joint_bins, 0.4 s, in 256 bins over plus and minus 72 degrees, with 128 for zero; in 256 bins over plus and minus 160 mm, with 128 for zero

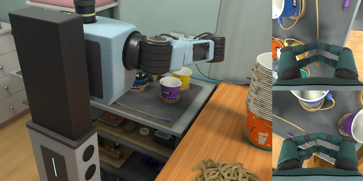R joints 82 26 -100 118 -119 77 -26, 393 -5 112, 27 10 -96, 54 -84 6, 0, tips 19 -4 110, 19 7 111, -19 7 110, -19 -7 110. L joints 60 71 -81 137 -123 75 -110, 378 209 107, 26 -6 -96, -97 -2 -26, 0, tips 19 4 110, 19 -7 111, -19 -6 110, -19 7 109. Torso joints 646. Base. Camera -574 -552 707, 75 44 -50, 51 -86 1

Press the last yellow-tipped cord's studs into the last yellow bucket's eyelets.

122 161 134 147 113 128 175 0 128 128 128 128 128 128 128 128 128 128 128 128 133 95 123 123 111 147 150 0 128 128 128 128 128 128 128 128 128 128 128 128 129 128 128 128
